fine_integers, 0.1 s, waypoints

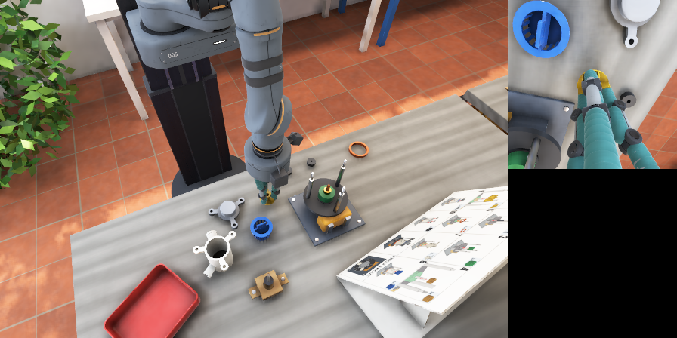R 520 80 888, -1 0 -100, -50 -87 1, 18. Base. Camera 894 -88 1581, -55 20 -81, 39 92 -4
51987,8009,88796,30309,-8146,-124,1815,0,0,0

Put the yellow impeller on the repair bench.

52072,8057,85785,30357,-7967,-9,1207,1,58,-1
